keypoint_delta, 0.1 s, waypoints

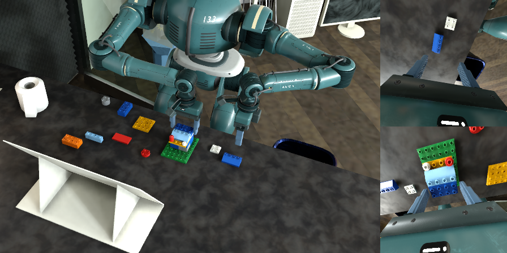R 28 1094 1106, 0 100 0, -93 0 37, 75. L 222 1047 1037, 0 100 0, 37 0 93, 74. Base. Camera 1169, 3 70 71, 100 -4 0

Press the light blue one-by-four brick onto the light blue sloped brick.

R490479500499500500499500500 L499500501 B500500500
